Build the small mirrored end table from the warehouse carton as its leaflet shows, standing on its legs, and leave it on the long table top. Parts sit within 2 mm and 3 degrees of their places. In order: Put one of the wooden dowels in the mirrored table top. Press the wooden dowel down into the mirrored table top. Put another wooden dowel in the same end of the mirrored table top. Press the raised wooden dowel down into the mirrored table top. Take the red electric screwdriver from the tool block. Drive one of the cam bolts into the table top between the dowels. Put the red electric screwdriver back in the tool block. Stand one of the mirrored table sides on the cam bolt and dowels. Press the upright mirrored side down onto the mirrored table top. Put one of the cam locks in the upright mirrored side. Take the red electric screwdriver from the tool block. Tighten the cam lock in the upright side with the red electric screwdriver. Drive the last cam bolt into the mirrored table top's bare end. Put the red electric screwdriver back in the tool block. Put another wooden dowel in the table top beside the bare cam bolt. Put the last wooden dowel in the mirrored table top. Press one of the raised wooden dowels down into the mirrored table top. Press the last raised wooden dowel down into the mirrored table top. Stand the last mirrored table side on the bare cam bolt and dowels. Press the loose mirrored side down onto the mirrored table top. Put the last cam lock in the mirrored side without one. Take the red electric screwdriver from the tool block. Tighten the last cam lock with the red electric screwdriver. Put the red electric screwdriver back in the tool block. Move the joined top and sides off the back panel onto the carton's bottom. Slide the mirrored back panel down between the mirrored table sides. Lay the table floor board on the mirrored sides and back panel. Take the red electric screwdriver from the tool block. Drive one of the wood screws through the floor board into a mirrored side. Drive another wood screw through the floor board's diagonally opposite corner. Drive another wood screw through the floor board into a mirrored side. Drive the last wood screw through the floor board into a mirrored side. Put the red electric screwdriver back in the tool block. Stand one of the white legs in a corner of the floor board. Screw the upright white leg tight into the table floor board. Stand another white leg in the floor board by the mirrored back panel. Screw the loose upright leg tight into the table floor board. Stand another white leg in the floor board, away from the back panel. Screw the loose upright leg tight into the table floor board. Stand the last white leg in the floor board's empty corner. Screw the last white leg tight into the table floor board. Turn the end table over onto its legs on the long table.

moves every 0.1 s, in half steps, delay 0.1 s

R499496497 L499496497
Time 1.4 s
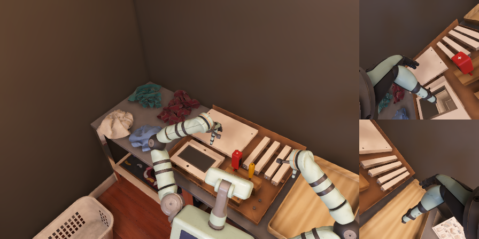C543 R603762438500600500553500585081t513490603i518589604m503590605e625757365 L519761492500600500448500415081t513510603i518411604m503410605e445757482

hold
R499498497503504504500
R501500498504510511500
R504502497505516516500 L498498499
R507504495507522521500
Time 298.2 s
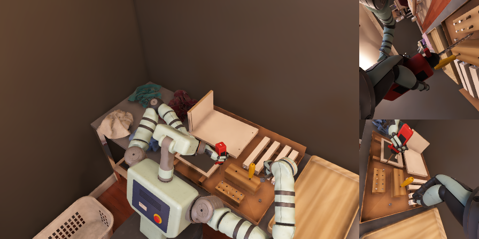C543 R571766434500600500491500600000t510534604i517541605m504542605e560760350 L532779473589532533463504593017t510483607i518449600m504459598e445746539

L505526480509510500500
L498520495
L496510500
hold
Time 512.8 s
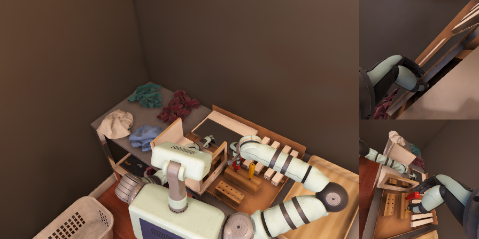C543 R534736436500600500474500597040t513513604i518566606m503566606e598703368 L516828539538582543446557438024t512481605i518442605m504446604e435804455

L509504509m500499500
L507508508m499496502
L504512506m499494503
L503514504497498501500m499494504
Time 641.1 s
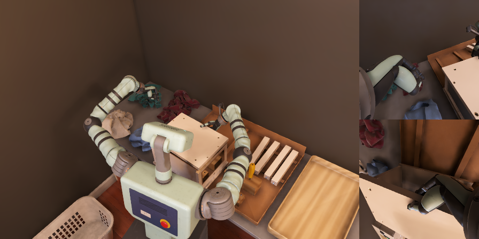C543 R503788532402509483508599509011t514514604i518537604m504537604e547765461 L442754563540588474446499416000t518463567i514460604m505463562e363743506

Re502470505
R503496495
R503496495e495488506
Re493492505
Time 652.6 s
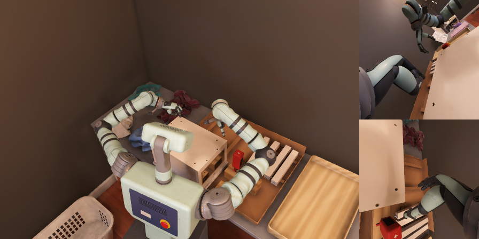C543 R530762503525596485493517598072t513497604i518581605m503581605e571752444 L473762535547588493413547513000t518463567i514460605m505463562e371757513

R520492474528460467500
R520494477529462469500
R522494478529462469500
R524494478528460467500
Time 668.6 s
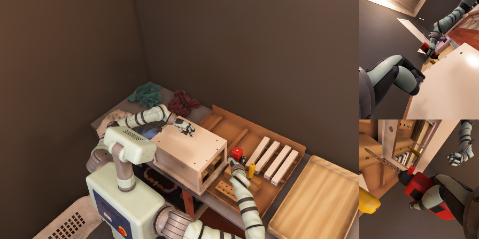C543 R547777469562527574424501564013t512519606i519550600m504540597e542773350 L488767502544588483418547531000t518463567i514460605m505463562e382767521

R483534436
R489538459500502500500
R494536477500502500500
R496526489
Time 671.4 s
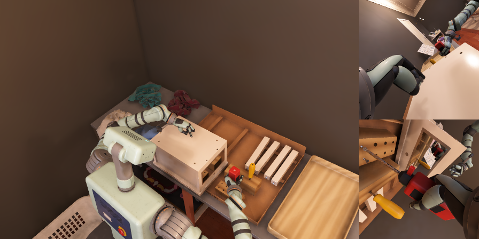C543 R543792455565526571426502567013t511519606i519550600m504540597e533781336 L488767502544588483418547531000t518463567i514460605m505463562e383767521

R496476498
R498478499
R498484499
R496490498
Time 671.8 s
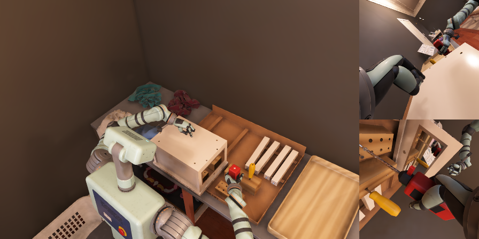C543 R543789455565526571426502567013t511519606i519550600m504540597e534779336 L488767502544588483418547531000t518463567i514460605m505463562e383767521

hold
hold
hold
hold
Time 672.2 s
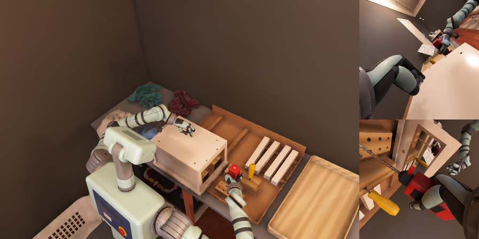C543 R543788455565526571426502567013t511519606i519550600m504540597e534778336 L488767502544588483418547531000t518463567i514460605m505463562e383767521

R498490499
R498480499
R496468500
R494454504499500502500
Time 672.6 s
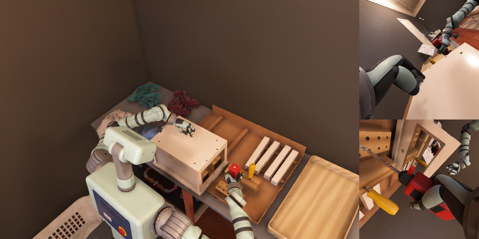C543 R543787455565526571426502567013t511519606i519550600m504540597e535777336 L488767502544588483418547531000t518463567i514460605m505463562e383767521

R488438510500498504500e519476521
R479426519500496504500e525472530
R471416528499496506500e533464546
R463410535499496506500e537462556
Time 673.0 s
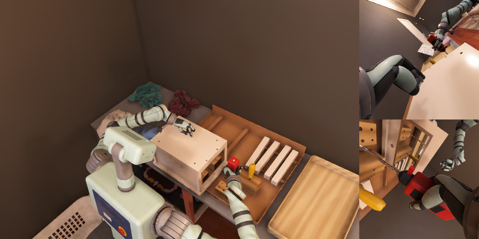C543 R541775457563527572425500566013t511519606i519550600m504540597e539772339 L488767502544588483418547531000t518463567i514460605m505463562e383767521

R457406537499496506500
R455408538497496505500
R451410536
R447412534
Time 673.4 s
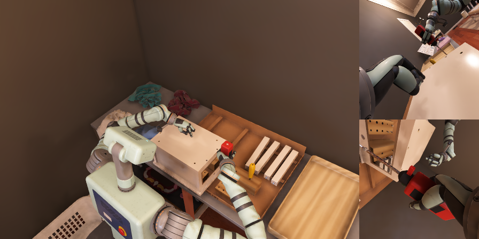C543 R532755466560531573423498564013t511519606i519550600m504540597e546763354 L488767502544588483418547531000t518463567i514460605m505463562e383767521

R443412534500500500500
R441416533500504496500
R441430529503508495500
R444450523504510493500
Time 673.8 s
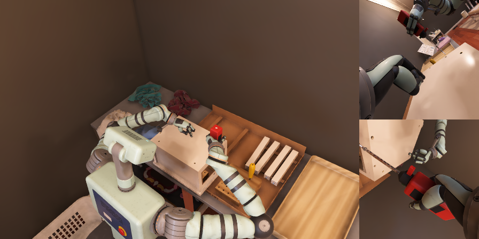C543 R521737474562531572424499565013t511519606i519550600m504540597e550752374 L488767502544588483418547531000t518463567i514460605m505463562e383767521

R458478513503508495500
R475500505504504497500
R488510501503502499500
R496510498
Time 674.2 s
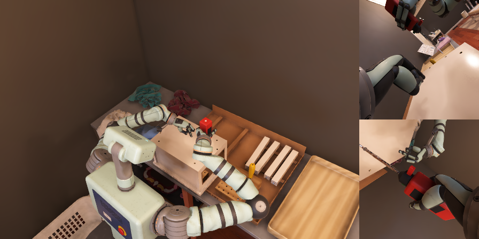C543 R512732478567526569428500570013t511519606i519550600m504540597e549748387 L487767502544588483418547531000t518463567i514460605m505463562e383767521

hold
R497498496
hold
hold
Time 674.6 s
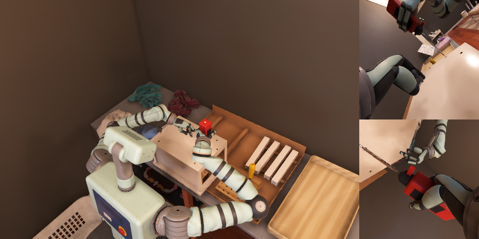C543 R512734478567526569428500570013t511519606i519550600m504540597e548749387 L488767502544588483418547531000t518463567i514460605m505463562e382767521

hold
L499508497
L498520499
L498530499
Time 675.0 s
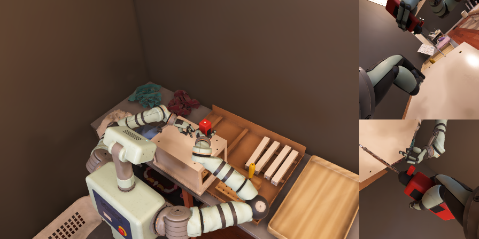C543 R512734478567526569428500570013t511519606i519550600m504540597e548749387 L488769502544588483418547531000t518463567i514460605m505463562e382767520

L498536499
L497536501
L497530501
L498522499
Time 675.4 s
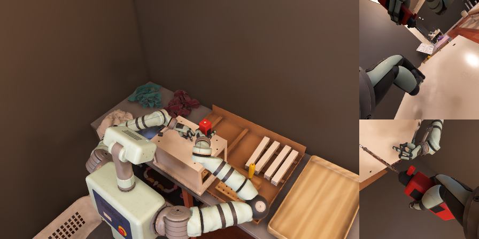C543 R512734478567526569428500570013t511519606i519550600m504540597e548749387 L488777502544588483418547531000t518463567i514460605m505463562e381772519

L499514497
L499508497
L499504497
L499504497
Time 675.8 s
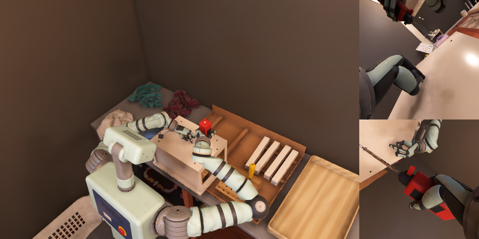C543 R512734477567526569428500570013t511519606i519550600m504540597e548749387 L488780502545588483418548531000t518463567i514459605m505463562e380775518

hold
hold
hold
hold
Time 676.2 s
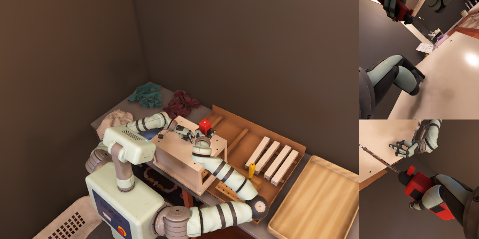C543 R512734477567526569428500570013t511519606i519550600m504540597e548749387 L487780502545588483418548531000t518463567i514459605m505463562e380775518

Li500502499
R501498498
R501500498
R501500498
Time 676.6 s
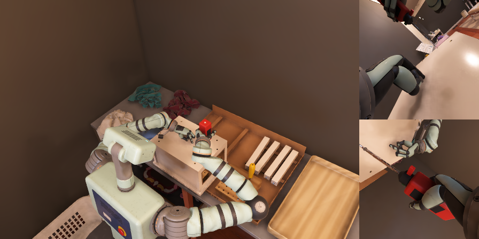C543 R512734478567526569428500570013t511519606i519550600m504540597e548749387 L488780502545588483418548531000t518463567i514459605m505463562e380775518

R499500497 Li501504499
hold
Li501505498
Li500503499
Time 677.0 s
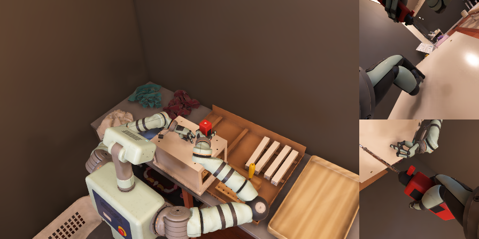C543 R512735477567526569428500570013t511519606i519550600m504540597e548750386 L488780502545588483418548531000t518463567i515459605m505463562e381775518

hold
Li500503499
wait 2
R498500499
R498502499
R499504497
R499506497
